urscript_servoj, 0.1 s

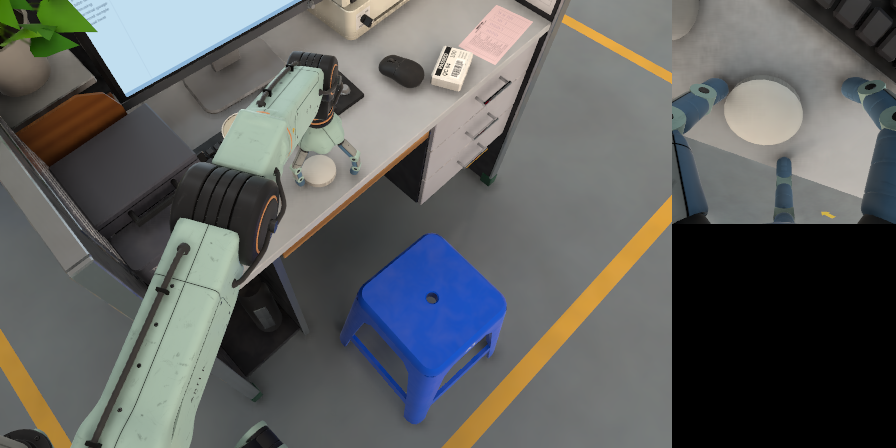R joints -32 71 39 -5 63 34, 562 372 765, 0 0 -100, 100 -1 0, 112, tips 0 -63 147, 56 32 147, -55 32 147. Torso joints 258. Camera 220 -108 1645, 27 36 -89, 73 -68 -6
servoj([-0.5567, 1.2394, 0.6758, -0.0906, 1.0991, 0.6014])
rq_move(53)
set_thumb([0.000, -0.063, 0.147])
set_index([0.056, 0.032, 0.147])
set_middle([-0.055, 0.032, 0.147])
set_torso([0.258])

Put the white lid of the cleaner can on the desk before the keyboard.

servoj([-0.5573, 1.2278, 0.6851, -0.0906, 1.1014, 0.6017])
rq_move(56)
set_index([0.055, 0.032, 0.147])
set_middle([-0.056, 0.032, 0.147])
